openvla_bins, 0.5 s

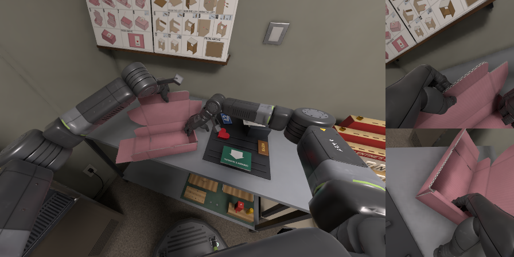R 31 20 706, 18 46 87, -98 19 10, 96, tips 15 -6 124, 21 105 124, 4 107 125, -12 107 122, -28 105 102. L -114 -131 571, 10 47 88, 4 88 -48, 0, tips 15 -40 124, 21 -53 124, 4 -52 124, -12 -50 122, -27 -50 108. Base. Head -12 44. Camera 1382, 1 -68 -73

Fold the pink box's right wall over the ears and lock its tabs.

129 123 134 126 110 117 254 128 128 128 128 128 128 128 128 128 128 128 128 128 128 128 128 128 128 128 128 128 0 128 128 128 128 128 128 128 128 128 128 128 128 128 128 128 128 128 128 128 128
